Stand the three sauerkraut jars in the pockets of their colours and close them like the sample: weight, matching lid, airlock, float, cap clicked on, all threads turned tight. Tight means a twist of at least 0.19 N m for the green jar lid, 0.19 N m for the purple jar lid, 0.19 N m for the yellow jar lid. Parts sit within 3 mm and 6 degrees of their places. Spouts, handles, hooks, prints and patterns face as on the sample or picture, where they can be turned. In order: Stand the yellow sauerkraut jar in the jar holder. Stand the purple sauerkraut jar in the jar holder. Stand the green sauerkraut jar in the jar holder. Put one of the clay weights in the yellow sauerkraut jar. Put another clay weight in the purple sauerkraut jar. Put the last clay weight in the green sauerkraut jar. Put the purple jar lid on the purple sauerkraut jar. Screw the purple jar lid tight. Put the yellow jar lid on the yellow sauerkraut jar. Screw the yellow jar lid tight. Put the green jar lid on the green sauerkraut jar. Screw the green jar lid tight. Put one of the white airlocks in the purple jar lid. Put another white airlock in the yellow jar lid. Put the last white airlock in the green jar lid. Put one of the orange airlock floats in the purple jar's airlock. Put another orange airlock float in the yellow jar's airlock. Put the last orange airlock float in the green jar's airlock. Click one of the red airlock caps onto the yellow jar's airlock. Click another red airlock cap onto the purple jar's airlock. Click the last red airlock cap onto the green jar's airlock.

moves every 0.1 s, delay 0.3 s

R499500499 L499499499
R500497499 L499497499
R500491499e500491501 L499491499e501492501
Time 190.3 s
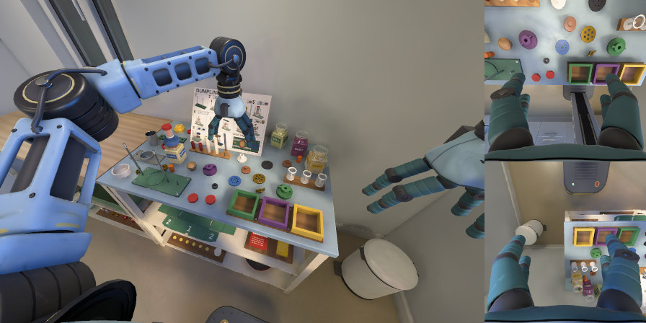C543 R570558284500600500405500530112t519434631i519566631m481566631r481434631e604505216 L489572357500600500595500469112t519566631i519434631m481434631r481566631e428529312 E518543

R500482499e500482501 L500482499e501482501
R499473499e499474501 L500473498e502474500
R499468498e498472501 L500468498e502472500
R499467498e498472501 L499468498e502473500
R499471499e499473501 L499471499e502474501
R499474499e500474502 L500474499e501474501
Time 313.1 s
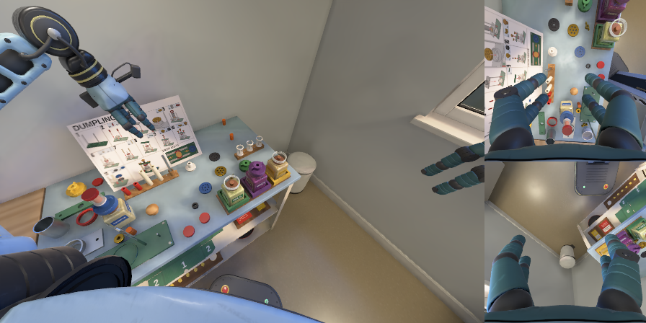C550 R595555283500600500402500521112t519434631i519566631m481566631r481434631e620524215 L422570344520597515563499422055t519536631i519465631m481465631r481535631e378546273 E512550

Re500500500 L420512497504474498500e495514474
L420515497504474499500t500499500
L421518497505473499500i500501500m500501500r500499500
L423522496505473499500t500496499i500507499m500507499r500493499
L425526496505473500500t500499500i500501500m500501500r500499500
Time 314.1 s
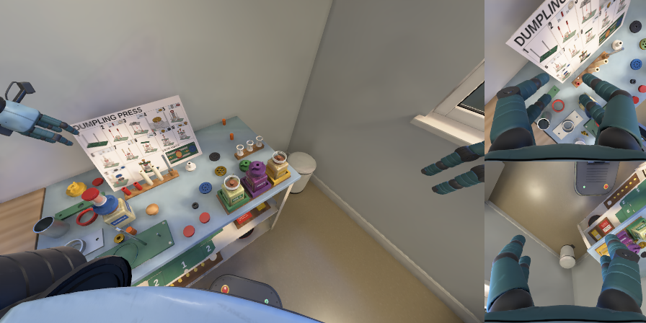C550 R595554283500600500402500521112t519434631i519566631m481566631r481434631e620523215 L355583343507592539599498487042t519530631i519472631m481472631r481528630e373555251 E512550

L451560496506473503500t500499499i500501500m500501500r500499500
L459566496505474503500t500499500i500501500m500501500r500499500
L467569497505475503500e501504508
L475569497504478503500t500496499i500506499m500506499r500494499e502504512
L483565497504481503500t499500500i500501500m500500501r500500501e502500517
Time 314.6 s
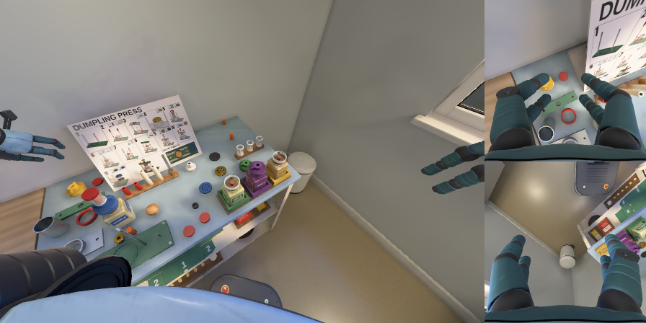C550 R595554283500600500402500521112t519434631i519566631m481566631r481434631e620523215 L333602342491589545598499522045t519530631i519469631m481469631r481531631e373556250 E512550

L490554497503486503500t500501501r500501501e501496521
L495542497502490503500t500502501i500498501m500498501
L498526497501494502500r500501500
hold
hold
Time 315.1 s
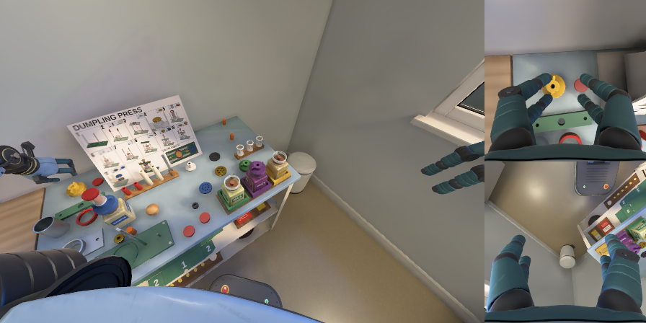C550 R595555283500600500402500521112t519434631i519566631m481566631r481434631e620523215 L322631342474586545586499551042t518530631i519472631m481471631r481529631e374556257 E512550

hold
hold
hold
hold
hold
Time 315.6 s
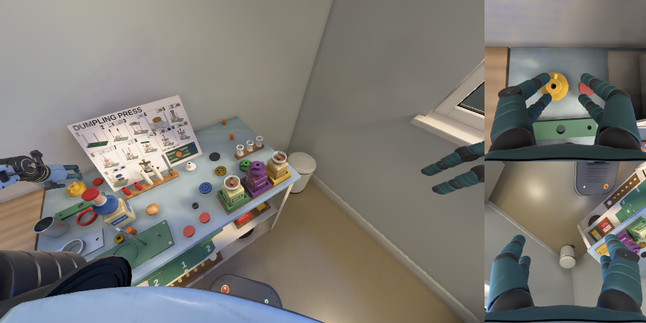C550 R595554283500600500402500521112t519434631i519566631m481566631r481434631e620523215 L322636341471585544584500554044t519530631i519470631m481470631r481530631e374556259 E512550

L501499499
L502499499
hold
L502498499
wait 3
L494505499
L488512500
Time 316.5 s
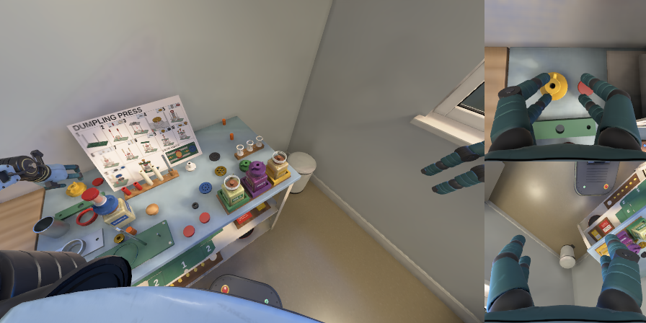C550 R595554283500600500402500521112t519434631i519566631m481566631r481434631e620523215 L322636342471585544584500554044t519530631i519470631m481470631r481530631e374556258 E512550

L481518500
L478521502
L480521502501499501500e515516538
L487519502
L494515500
